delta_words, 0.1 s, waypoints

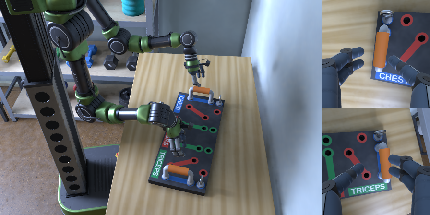R 74 1128 857, 31 91 -27, -29 -17 -94, 42, tips 0 -30 145, 12 29 146, -12 29 146. L 182 1151 1310, 35 93 13, -23 22 -95, 42, tips 0 30 145, 12 -29 146, -12 -29 146. Base. Camera 2122, -1 72 70, 100 1 0

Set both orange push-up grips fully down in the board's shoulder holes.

R down 26 near 2 tipnear 3 ccw 1 tipleft 2 close 1t500500500i500500500m500500500 L right 14 down 4 near 20 tipaway 1 cw 1 open 1t500500500i500500500m500500500 B500501500
